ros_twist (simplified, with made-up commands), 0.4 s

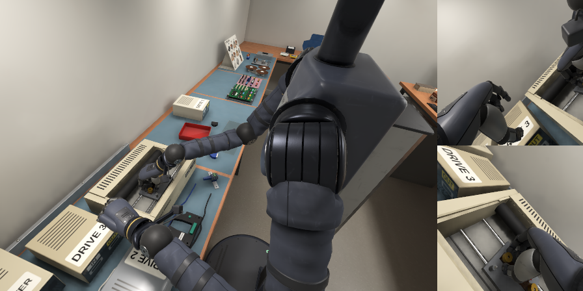R 519 61 60, 0 0 -100, 94 34 0, 11, tips 13 29 124, 17 65 126, 7 44 73, -10 41 64, -21 39 58. L 487 262 181, 57 -6 -82, -78 26 -56, 40, tips 15 -9 124, 15 -84 126, 6 -44 74, -10 -40 66, -22 -39 60. Base. Camera 130 491 764, 21 -74 -63, -93 -35 10

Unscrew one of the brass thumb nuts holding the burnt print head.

right_twist: {linear: {x: 0.000, y: 0.000, z: 0.000}, angular: {x: 0.00, y: 0.00, z: 0.00}}
right_gripper: {position: 0.000}
right_thumb: {thumb_x: 0.003, thumb_y: 0.027, thumb_z: -0.006}
right_index: {index_x: 0.002, index_y: -0.026, index_z: -0.006}
right_middle: {middle_x: 0.000, middle_y: 0.000, middle_z: -0.003}
right_ring: {ring_x: 0.000, ring_y: -0.001, ring_z: -0.003}
right_little: {little_x: 0.000, little_y: 0.000, little_z: 0.000}
left_twist: {linear: {x: 0.000, y: 0.000, z: 0.000}, angular: {x: 0.00, y: 0.00, z: 0.00}}
left_gripper: {position: 0.039}
left_thumb: {thumb_x: 0.000, thumb_y: 0.000, thumb_z: 0.000}
left_index: {index_x: 0.000, index_y: 0.000, index_z: 0.000}
left_middle: {middle_x: 0.000, middle_y: 0.000, middle_z: 0.000}
left_ring: {ring_x: 0.000, ring_y: 0.000, ring_z: 0.000}
left_little: {little_x: 0.000, little_y: 0.000, little_z: 0.000}
cmd_vel: {linear: {x: 0.000, y: 0.000}, angular: {z: 0.000}}
